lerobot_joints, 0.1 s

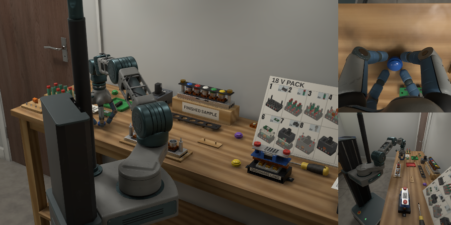R joints -51 -41 58 52 0 70 18, 144 651 24, 0 0 -100, 27 96 0, 44, tips 0 -33 157, 30 0 156, 0 30 157, -31 0 156. Torso joints 588. Base. Camera -407 -1153 875, 41 82 -40, 90 -45 0
{"j1.pos": -51.0, "j2.pos": -41.2, "j3.pos": 57.9, "j4.pos": 51.9, "j5.pos": -0.3, "j6.pos": 70.4, "j7.pos": 18.2, "grip.pos": 27, "thumb_x.pos": 0.0, "thumb_y.pos": -32.6, "thumb_z.pos": 156.5, "index_x.pos": 30.5, "index_y.pos": 0.0, "index_z.pos": 156.4, "middle_x.pos": 0.0, "middle_y.pos": 30.3, "middle_z.pos": 156.5, "ring_x.pos": -30.7, "ring_y.pos": 0.0, "ring_z.pos": 156.2, "t1.pos": 587.5, "forward.pos": 0.0, "left.pos": 0.0, "turn_left.pos": 0.0}

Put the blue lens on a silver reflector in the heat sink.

{"j1.pos": -50.8, "j2.pos": -41.4, "j3.pos": 58.2, "j4.pos": 52.2, "j5.pos": -0.3, "j6.pos": 69.7, "j7.pos": 18.2, "grip.pos": 30, "thumb_x.pos": 0.0, "thumb_y.pos": -33.5, "thumb_z.pos": 157.4, "index_x.pos": 33.7, "index_y.pos": 0.0, "index_z.pos": 157.3, "middle_x.pos": 0.0, "middle_y.pos": 34.0, "middle_z.pos": 157.0, "ring_x.pos": -33.3, "ring_y.pos": 0.0, "ring_z.pos": 157.5, "t1.pos": 587.6, "forward.pos": 0.0, "left.pos": 0.0, "turn_left.pos": 0.0}
